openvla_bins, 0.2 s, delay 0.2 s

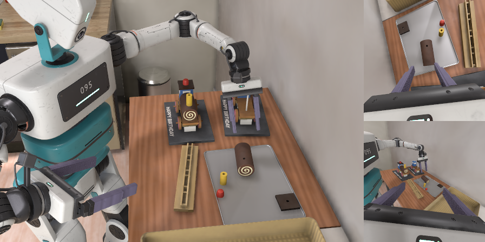R -159 121 856, 64 -15 76, 75 36 -56, 128. L 218 22 1307, 16 93 32, -98 13 12, 67. Base. Camera 929, -2 -80 -60

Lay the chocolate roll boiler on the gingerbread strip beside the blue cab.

128 128 128 128 128 128 255 125 148 113 128 130 125 134 128 128 128
